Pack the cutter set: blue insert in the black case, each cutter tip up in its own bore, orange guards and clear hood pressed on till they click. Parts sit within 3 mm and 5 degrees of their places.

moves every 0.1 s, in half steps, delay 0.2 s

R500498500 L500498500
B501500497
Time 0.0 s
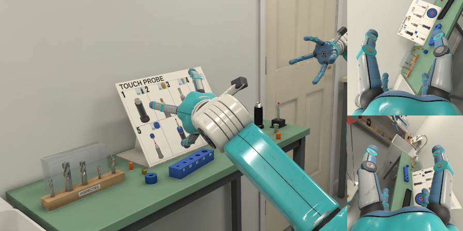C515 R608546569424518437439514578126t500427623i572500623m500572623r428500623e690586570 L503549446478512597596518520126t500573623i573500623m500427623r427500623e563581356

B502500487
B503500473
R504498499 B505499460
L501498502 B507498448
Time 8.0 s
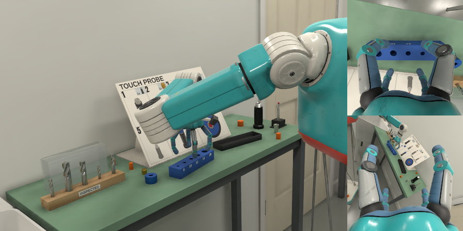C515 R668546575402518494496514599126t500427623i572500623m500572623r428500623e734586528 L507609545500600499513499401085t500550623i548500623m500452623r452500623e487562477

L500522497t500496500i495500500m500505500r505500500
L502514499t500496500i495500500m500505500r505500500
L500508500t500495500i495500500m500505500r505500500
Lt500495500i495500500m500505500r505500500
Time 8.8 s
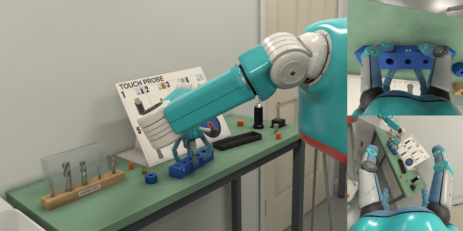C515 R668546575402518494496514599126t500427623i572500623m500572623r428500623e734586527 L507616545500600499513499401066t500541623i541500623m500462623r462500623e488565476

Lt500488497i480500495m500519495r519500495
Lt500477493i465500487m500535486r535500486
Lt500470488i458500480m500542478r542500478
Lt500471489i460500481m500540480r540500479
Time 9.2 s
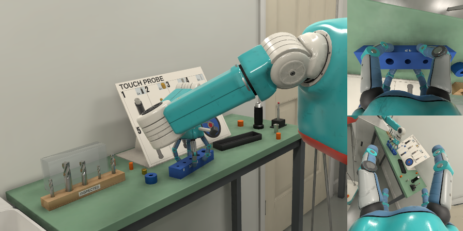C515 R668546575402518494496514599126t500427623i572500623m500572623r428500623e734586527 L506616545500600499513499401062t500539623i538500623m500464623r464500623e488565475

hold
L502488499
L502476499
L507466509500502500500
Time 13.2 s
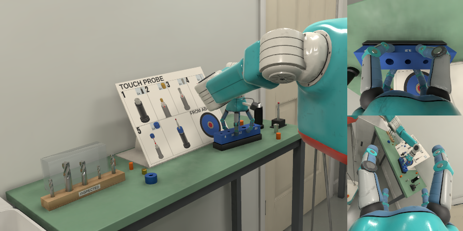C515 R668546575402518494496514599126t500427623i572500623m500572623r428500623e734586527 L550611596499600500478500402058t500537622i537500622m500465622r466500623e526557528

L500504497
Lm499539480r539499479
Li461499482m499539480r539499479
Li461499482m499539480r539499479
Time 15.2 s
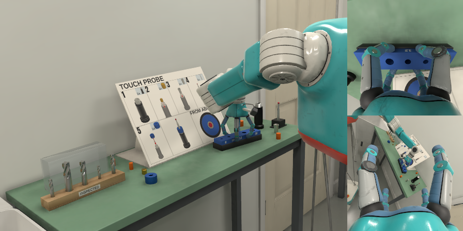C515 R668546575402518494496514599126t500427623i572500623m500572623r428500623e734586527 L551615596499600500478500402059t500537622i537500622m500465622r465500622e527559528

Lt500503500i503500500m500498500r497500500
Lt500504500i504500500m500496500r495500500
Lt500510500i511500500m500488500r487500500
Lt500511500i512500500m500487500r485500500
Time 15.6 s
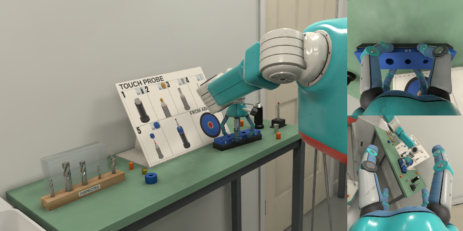C515 R668546575402518494496514599126t500427623i572500623m500572623r428500623e734586527 L550615596499600500478500402066t500541623i539500622m500462623r463500622e527559528

Lt500506500m500490500
Lt500501500i503500500m500497500r496500500
Lr501500500
Li498500501
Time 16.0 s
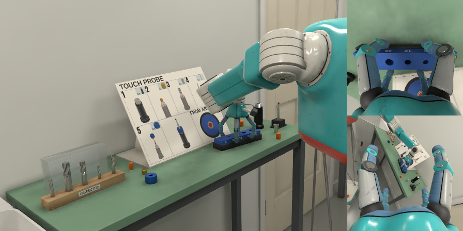C515 R668546575402518494496515599126t500427623i572500623m500572623r428500623e734586527 L550616596499600500478500402087t500550623i550500622m500450623r449500623e527560528

L502496499m500501500
L502492499
L502486499
L499476498
L499464498
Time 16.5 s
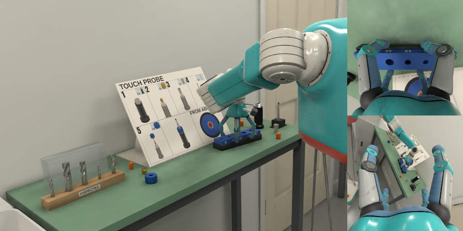C515 R668546575402518494496514599126t500427623i572500623m500572623r428500623e734586527 L551615596499600500478500402085t500549623i549500623m500451623r451500623e527559528

L499456498
L500456497
L500472497
hold
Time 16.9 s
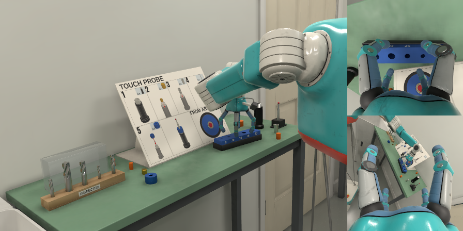C515 R668546575402518494496514599126t500427623i572500623m500572623r428500623e734586527 L550609596499600500478500402085t500549623i549500623m500451623r451500623e525557529

hold
L487494490t500495501i495500500m500505501r506500501
L471488480503502500500t500488501i488500500m500512501r513500501
L449486464504502502500m500512500r512500500
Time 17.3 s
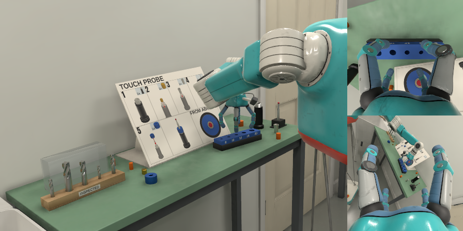C515 R668546575402518494496514599126t500427623i572500623m500572623r428500623e734586527 L550606596499600500478500402085t500549623i549500623m500451623r451500623e525556529

L433482451505500503500t500489500i488500500m500512500r512500500
L421480443508500504500t500488500i488500500m500513500r512500500e419502440
L415480438508502504500t500487500i488500500m500513500r512500500e417496431
L415482438507502505500t500496499i495500499m500505499r505500499
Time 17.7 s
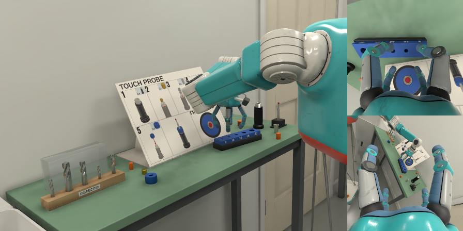C515 R668546575402518494496514599126t500427623i572500623m500572623r428500623e734586527 L540603589497600503478502403062t500538624i538500623m500462623r462500623e514558522

L415480438507500505500t500487495i481500493m500519493r519500493
L417480438508500504500t500497499i496500499m500504499r504500499
L416482436509502505500t500487496i483500494m500517494r517500494
L416482436508502507500t500502502i504500503m500496503r496500503
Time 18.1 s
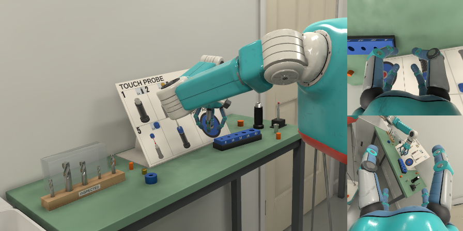C515 R668546575402518494496514599126t500427623i572500623m500572623r428500623e734586527 L522600576494599509477507403039t500527622i526500622m500474622r474500622e497556506

L417482438509502505500t500496499i493500498m500507498r506500498
L416484436509502505500t500506503i508500504m500492504r492500504
L416486436509502505500i506500502m500494502
L416486436509500505500
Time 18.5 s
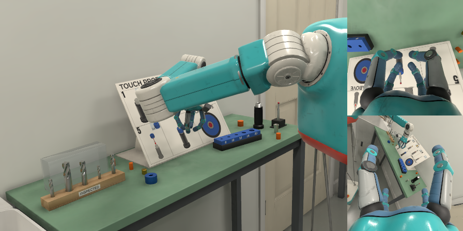C515 R668546575402518494496514599126t500427623i572500623m500572623r428500623e734586527 L504596563490598516475513404025t500520621i519500621m500482621r481500621e485552486

L416486436509500505500
L415488435509502505500
L416490434509502505500
L416492436509500505500e497420423
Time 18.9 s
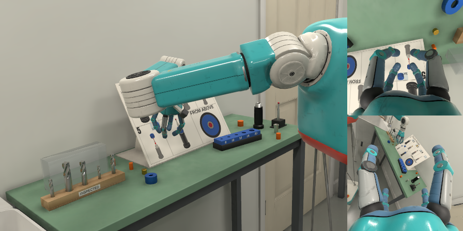C515 R668546575402518494496514599126t500427623i572500623m500572623r428500623e734586527 L485594549487596523474519405034t500524623i524500623m500476623r476500623e479543466

L417494438508500507500e506416437
L424496443507502505500e510422451
L430498448507502502500e513416472
L436500451505500503500e514424486
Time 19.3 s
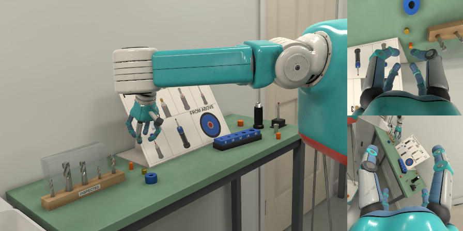C515 R668547575402518494496514599126t500427623i572500623m500572623r428500623e734586528 L467592535483594529472524407035t500524623i524500623m500476623r476500623e478526449

L444506458505500503500e511468481
L447508463505500503500e504520466
L444512458505500503500
L441520455505500503500
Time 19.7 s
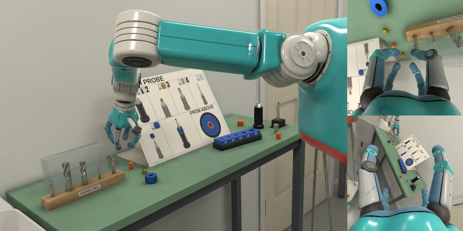C515 R668547575402518494496515599126t500427623i572500623m500572623r428500623e734586527 L454593525481592534470527409035t500524623i524500623m500476623r476500623e481513444

L445530457505500503500
L462534472
L482530487501500502500
L493516495
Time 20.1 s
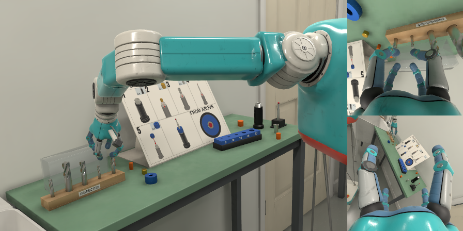C515 R668546575402518494496514599126t500427623i572500623m500572623r428500623e734586528 L442597517480590538469531410035t500524623i524500623m500476623r476500623e482522436

hold
hold
hold
L500506500t500494500i496500500m500505500r505500500
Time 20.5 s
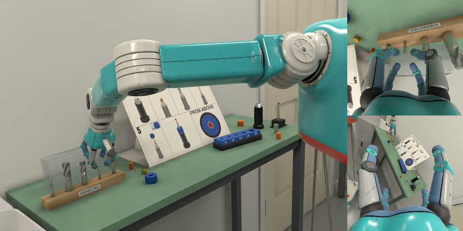C515 R668546575402518494496514599126t500427623i572500623m500572623r428500623e734586528 L439601515479590538469531410035t500524623i524500623m500476623r476500623e481526435

L498514501498500501500
L498522504t500494500i496500500m500505500r506500500
L498524504t500494500i495500500m500505500r506500500
L497522502t500495500m500505500r506500500
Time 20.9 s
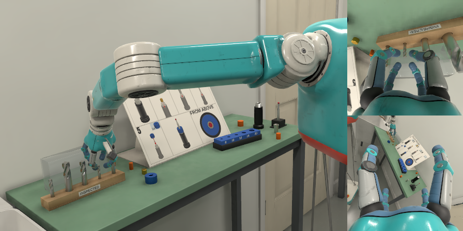C515 R668546575402518494496514599126t500427623i572500623m500572623r428500623e734586527 L439604515478590538468530410027t500519623i522500623m500479623r479500623e481527436

L497518502t500494500i495500500m500505500r506500500
L498512501t500494500i495500500m500505500r506500500
L500504500t500494500i495500500m500505500r506500500
L500502500t500494500i495500500m500505500r506500500
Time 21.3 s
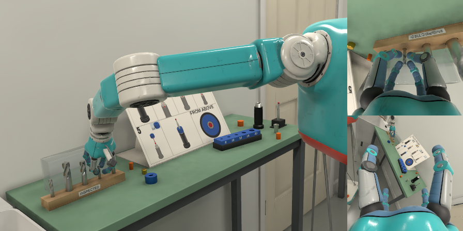C515 R668546575402518494496514599126t500427623i572500623m500572623r428500623e734586527 L438609516479590538469530410015t500513623i517500623m500484623r486500624e481532437

Lt500494500i495500500m500506500r506500500
Li495500500m500506500r507500499
Lt500500499i495500500m500501499r502500499
Li495500500
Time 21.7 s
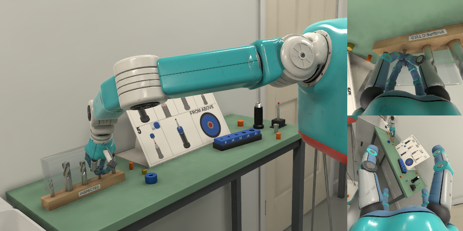C515 R668546575402518494496514599126t500427623i572500623m500572623r428500623e734586528 L438610516478590538468530410006t500507624i512500623m500488625r491500625e481533437

Lt500496498i498500499m500506497r505500497
Lt500486493i485500490m500520489r520500489
L502494499t500479487i475500481m500530480r530500479
L502478499t500479486i474500480m500531478r530500478
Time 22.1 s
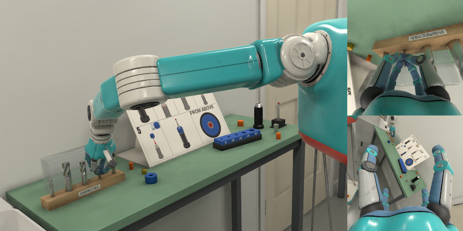C515 R668546575402518494496514599126t500427623i572500623m500572623r428500623e734586528 L438610516479590538469530410006t500507624i509500624m500488624r491500624e481533437

L500456500500500500500t500481487i476500483
L501432504
L504416512t500481487i475500481m500533476r529500478e502436506
L516412530497500500500t500481486m500533475r529500477
